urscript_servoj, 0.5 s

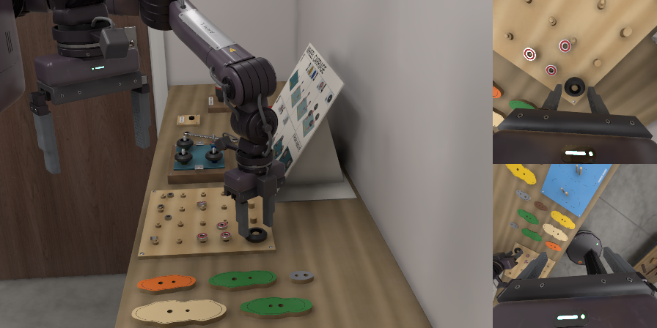R joints 157 54 -139 128 -78 33 -161, 373 -263 312, 0 0 -100, -74 -68 0, 110. L joints 85 7 -113 61 -67 6 97, 553 50 31, 0 0 -100, 75 66 0, 50. Torso joints 828. Base. Camera 589 -913 571, -5 92 -39, 100 4 -2
servoj([2.7436, 0.9509, -2.4282, 2.2406, -1.3611, 0.5696, -2.8147]) # right
rq_move(0) # right
servoj([1.4786, 0.1257, -1.9676, 1.0594, -1.1678, 0.1093, 1.6931]) # left
rq_move(139) # left
set_torso([0.828])
set_base([0.000, 0.000, 0.0000])

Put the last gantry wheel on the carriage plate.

servoj([1.4430, 0.1109, -1.9797, 1.0209, -1.1410, 0.0996, 1.6776]) # left
set_base([0.000, 0.000, -0.0003])
